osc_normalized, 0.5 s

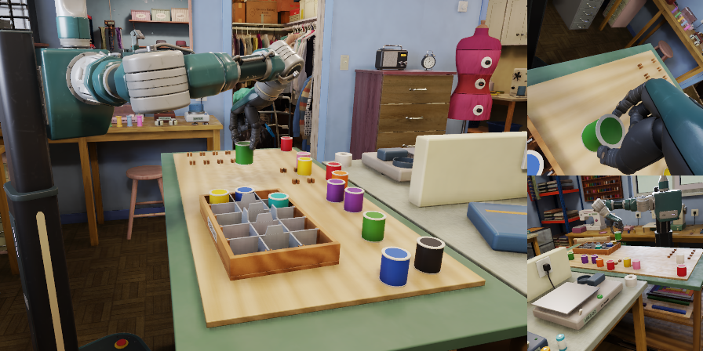R 317 -364 161, -1 1 -100, -7 100 1, 26, tips 15 19 124, 16 74 125, 6 45 62, -10 42 56, -22 42 51. Base. Camera -282 -1132 369, 63 72 -29, 76 -65 1

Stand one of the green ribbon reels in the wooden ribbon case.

[-0.512, -0.524, -0.002, 0.001, -0.007, 0.084, 0.79, 0.000, 0.000, 0.000, 0.000, 0.000, 0.000, 0.000, 0.000, 0.000, 0.000, 0.000, 0.000, 0.000, 0.000, 0.000, 0.000, 0.000, 0.000]
